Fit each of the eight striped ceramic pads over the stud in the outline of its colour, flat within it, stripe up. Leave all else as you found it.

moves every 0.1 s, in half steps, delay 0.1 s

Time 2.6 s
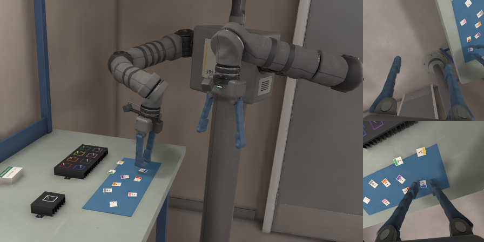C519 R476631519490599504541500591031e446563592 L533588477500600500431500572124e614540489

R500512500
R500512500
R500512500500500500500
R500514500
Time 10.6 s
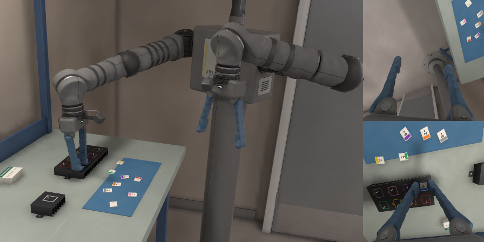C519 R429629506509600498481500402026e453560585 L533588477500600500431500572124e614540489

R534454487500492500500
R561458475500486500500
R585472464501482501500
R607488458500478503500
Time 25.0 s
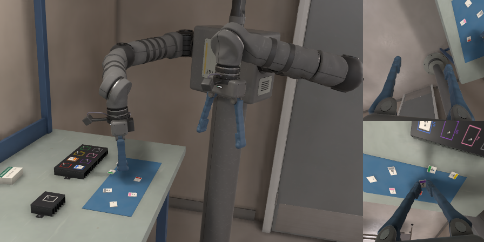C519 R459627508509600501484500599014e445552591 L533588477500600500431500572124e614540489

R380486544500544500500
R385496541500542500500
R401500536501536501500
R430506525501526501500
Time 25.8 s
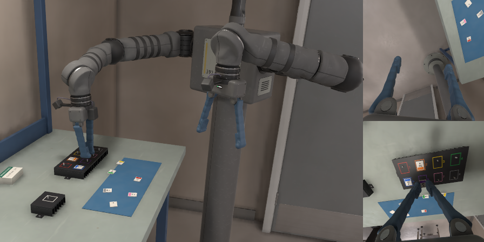C519 R431626518509600498519500598014e435552602 L533588477500600500431500572124e614540489

hold
hold
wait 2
R500502500
R500504500
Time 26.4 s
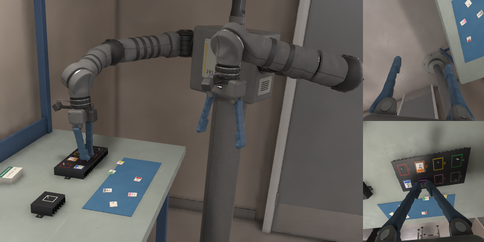C519 R431627518509600498519500598014e436553602 L533588477500600500431500572124e614539489

R500506500500500497500
R501506499
R501506499
R501508501
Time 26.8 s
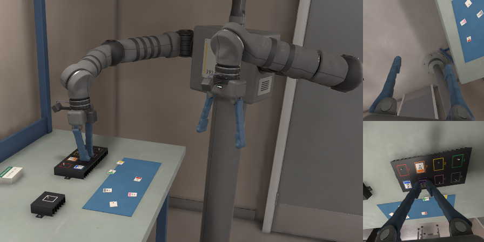C519 R431628518510599498519500598014e436553601 L533588477500600500431500572124e614539489

R501508501
R501508501
R500508500
R500508500
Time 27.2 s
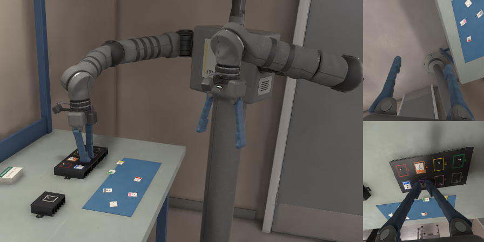C519 R431629518510599498519500598014e436554602 L533588477500600500431500572124e614539489

hold
hold
hold
R500500500500500500513
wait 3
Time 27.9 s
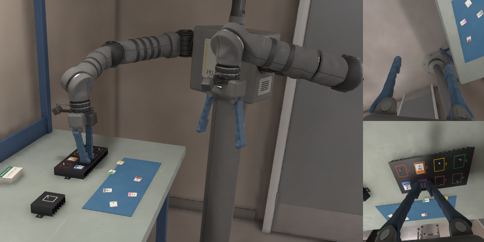C519 R431630518510599498519500598014e436555601 L533588477500600500431500572124e614540489

hold
hold
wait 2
R500494500
R503484500500504500504
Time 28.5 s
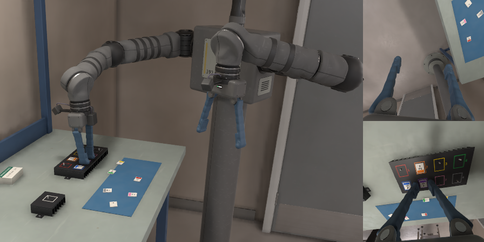C519 R431630518510599498519500598027e436554601 L533588477500600500431500572124e614539489

R513466495500514503500
R526454489500528503500
R550458481500552503500
R570470472499574501500e504504496
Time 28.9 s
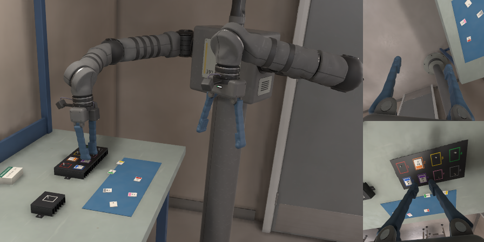C519 R435623517508600497533500594030e435551602 L533588477500600500431500572124e614540489

R588486467497590503500e510518490
R595494463496598502500
R598500463494602500500
R598502463493604499500
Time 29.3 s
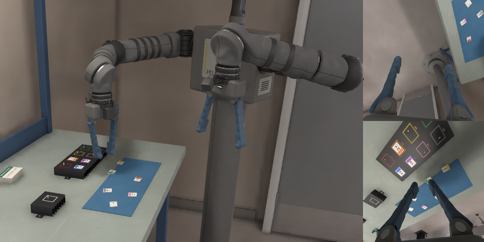C519 R451621511504600491578503563030e438554599 L533588477500600500431500572124e614539489

R598510463493604496500
R598516463491602495500
R589526466490594493500e540548469
R577532470490580496500e539550473
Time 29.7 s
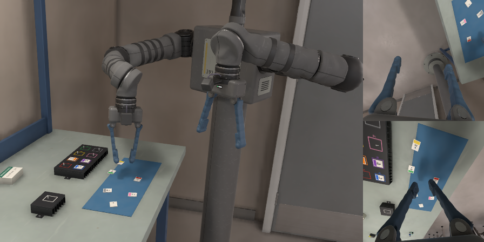C519 R467624504499599486600502508030e444560594 L533588477500600500431500572124e614539489

R554534480493558496500
R534534487494536497500
R517526494497518497500
R507520498
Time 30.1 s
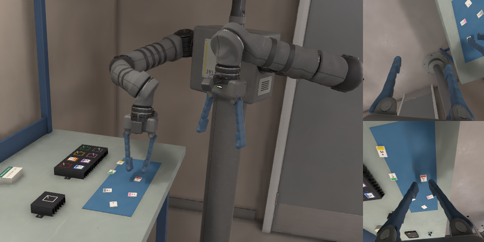C519 R475629502497598483598500480030e448567591 L533588477500600500431500572124e614539489

hold
hold
hold
hold
R499510499
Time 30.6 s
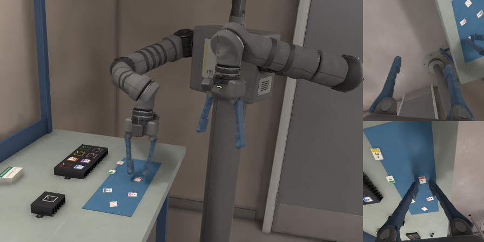C519 R475631502497598483598500479030e448568591 L533588477500600500431500572124e614539489

R499520499
R497526500
R499526501
R499522501
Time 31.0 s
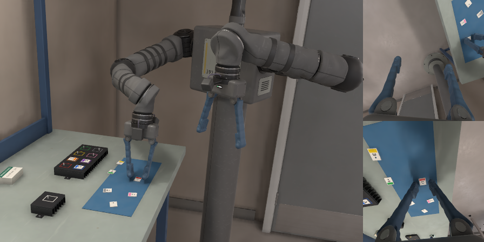C519 R475634502497598483598500479030e449570591 L533588477500600500431500572124e614540489

R500518500
R501512499
hold
R501510499500500500490
R500510500500500500490
R500510500500500500490
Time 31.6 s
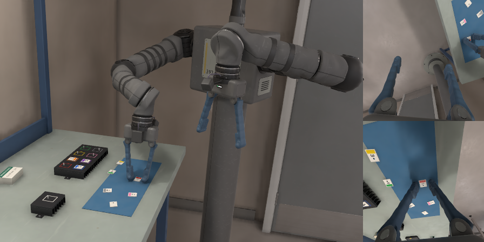C519 R475636502496599483598500479030e449570591 L533588477500600500431500572124e614539489

hold
R501510499500500500490
R501510499500500500490
hold
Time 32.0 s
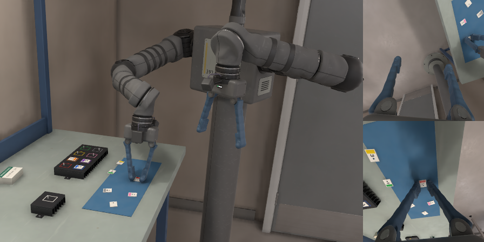C519 R475636502496599483598500479014e449570591 L533588477500600500431500572124e614539489

hold
hold
R500508500500500500496
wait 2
R500498500
R497484500500502500500
R483460501500512500500
R463438504501528499500
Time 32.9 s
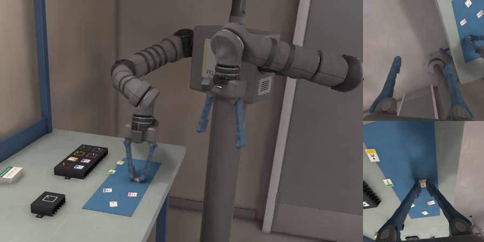C519 R474634502496599483597500478014e449569591 L533588477500600500431500572124e614539489

R430436508504552496500
R404448512505572494500e479454508
R380468514507588496500
R370484516506596500500
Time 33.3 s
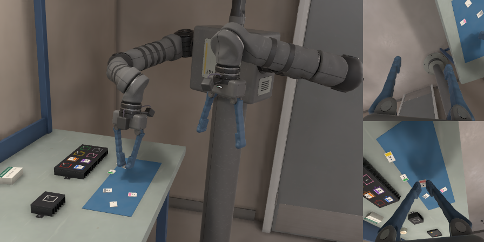C519 R460624503493599488582499443014e445562592 L533588477500600500431500572124e614540489

R368496516504600501500e493478502
R366500518503600503500e497478497
R366498518502600504500
R368498516500598506500e514476483
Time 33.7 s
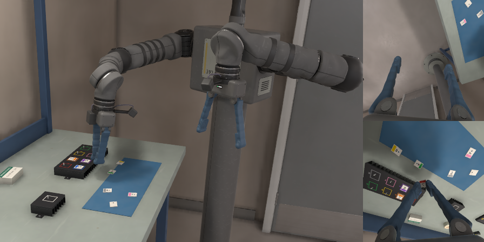C519 R436624506489599496536500407014e445558592 L533588477500600500431500572124e614539489

R379500516500590508500e522480477
R394500514499578510500
R425508510497556509500
R455514504499534507500
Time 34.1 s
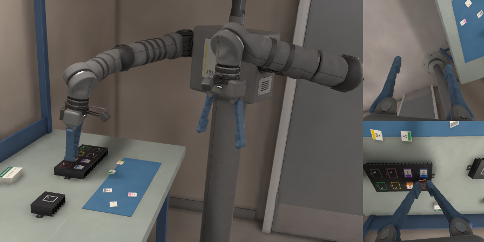C519 R418624509485599503488501401014e449555588 L533588477500600500431500572124e614539489

R480516501
R493514499
hold
R500506500500500500500
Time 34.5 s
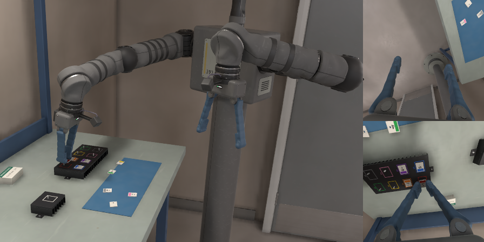C519 R415626509483598504482500402014e451556586 L533588477500600500431500572124e614539489

hold
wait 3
R500502500
R499506501
R499508501
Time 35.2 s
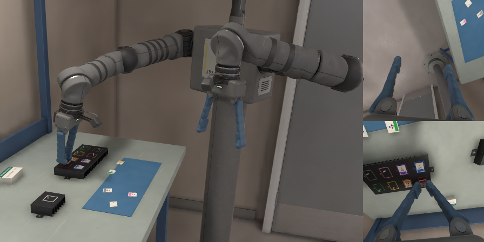C519 R415627509483598504482500402014e451557586 L533588477500600500431500572124e614539489

R499508501
R500506500
R500506500
R500506500
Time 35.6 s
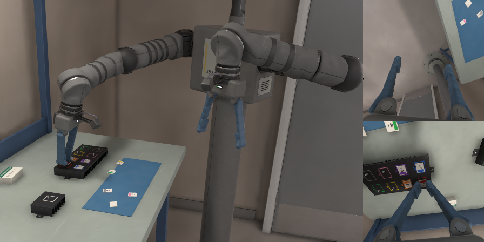C519 R415628509483598504482500402014e452557586 L533588477500600500431500572124e614539489

R500508500
R500508500
R500508500
hold
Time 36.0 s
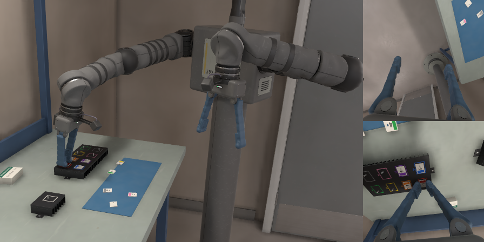C519 R415629509483598504482500402014e452558586 L533588477500600500431500572124e614539489

R499502499
hold
R500500500500502500500
R500500500
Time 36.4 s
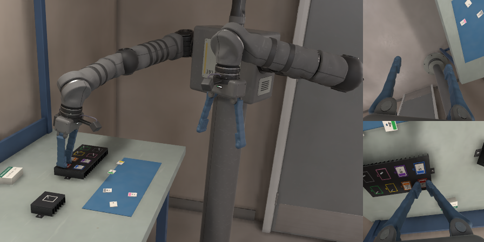C519 R415630509483599504482500402014e452558585 L533588477500600500431500572124e614539489

hold
hold
R500500500500500500513
hold
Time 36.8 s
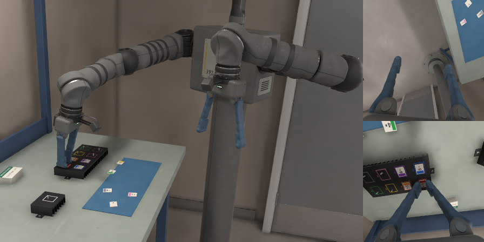C519 R415630509483599504481500402014e452558585 L533588477500600500431500572124e614539489

hold
hold
hold
hold
hold
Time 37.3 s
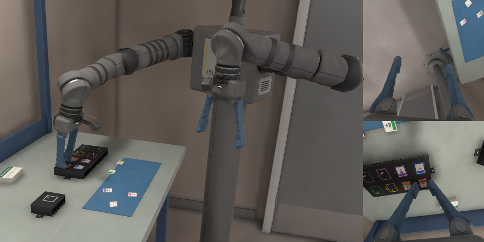C519 R415630509483599504481500402026e452558586 L533588477500600500431500572124e614539489

hold
R500494500
R503484500500496500506
R514466505500484497500
R533454514500468494500
R559458530501442490500
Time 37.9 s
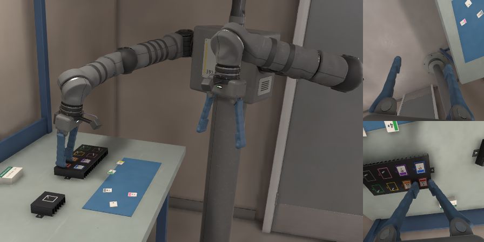C519 R416626509484599503486500401029e447556589 L533588477500600500431500572124e614540489

R585472544502420489500
R604488553502400486500
R614496557501390487500
R618504558498384487500
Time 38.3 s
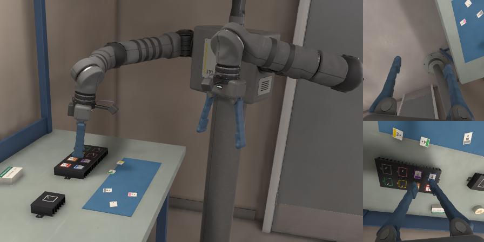C519 R430621516489599497532500405032e434555604 L533588477500600500431500572124e614540489

R617512557497384489500
R609524553495394490500
R594534546494408495500
R568542533494434495500e488534530
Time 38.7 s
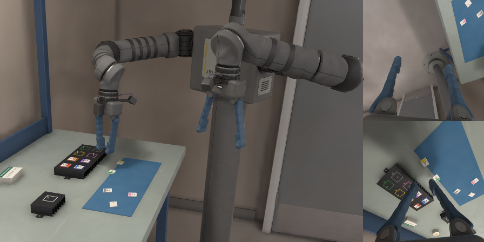C519 R449624526498599490583496445032e428557614 L533588477500600500431500572124e614540489

R542542520496460496500
R520534508498482496500
R509524503
hold
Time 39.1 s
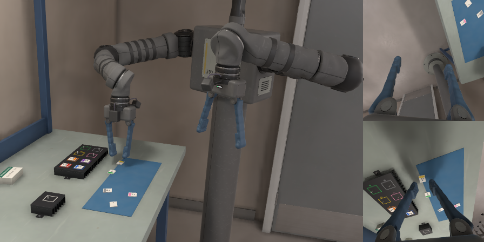C519 R456630529502599488594494467032e428562616 L533588477500600500431500572124e614540489

hold
R500502500500500500500
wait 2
R499508501
R497518503500498500500
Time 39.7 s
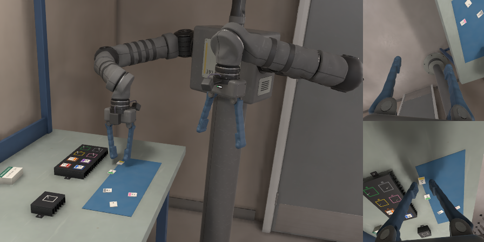C519 R457631529503599488594493467032e428562616 L533588477500600500431500572124e614539489

R497526503
R497526500
R499522499
R500518500
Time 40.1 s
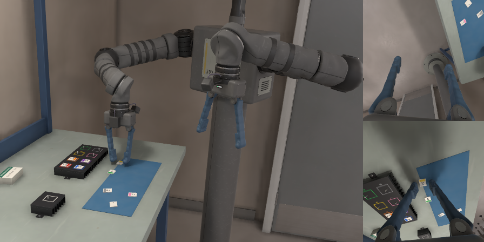C519 R456635529503599488595493468032e428564616 L533588477500600500431500572124e614539489

hold
R500510500500500500481
hold
hold
